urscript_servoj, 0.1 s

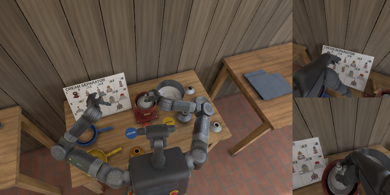R joints 98 33 -56 122 51 -96 114, 544 -44 965, 28 59 -76, 90 -43 -1, 14, tips 15 27 125, 15 66 126, 7 45 62, -10 43 56, -22 42 51. L joints 109 53 -42 118 68 -107 103, 521 232 1080, 41 -49 -77, -77 -64 0, 96, tips 15 12 123, 21 -106 124, 4 -106 125, -13 -107 122, -28 -104 102. Torso joints 121. Base. Camera -122 126 2040, 52 -13 -84, -23 -97 1
servoj([1.7113, 0.5773, -0.9807, 2.1238, 0.8920, -1.6746, 1.9821]) # right
rq_move(218) # right
set_thumb([0.015, 0.027, 0.125]) # right
set_index([0.015, 0.066, 0.126]) # right
set_middle([0.007, 0.045, 0.062]) # right
set_ring([-0.010, 0.043, 0.056]) # right
set_little([-0.022, 0.042, 0.051]) # right
servoj([1.8977, 0.9291, -0.7247, 2.0593, 1.1923, -1.8652, 1.8052]) # left
rq_move(0) # left
set_thumb([0.015, 0.012, 0.123]) # left
set_index([0.021, -0.106, 0.124]) # left
set_middle([0.004, -0.106, 0.125]) # left
set_ring([-0.013, -0.107, 0.122]) # left
set_little([-0.028, -0.104, 0.102]) # left
set_torso([0.121])
set_base([0.000, 0.000, 0.0000])

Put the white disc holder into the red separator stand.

servoj([1.7539, 0.6011, -0.9267, 2.1095, 0.9633, -1.7019, 1.9453]) # right
rq_move(215) # right
set_thumb([0.015, 0.026, 0.125]) # right
set_index([0.015, 0.067, 0.126]) # right
set_little([-0.021, 0.041, 0.051]) # right
set_base([0.000, 0.000, 0.0001])
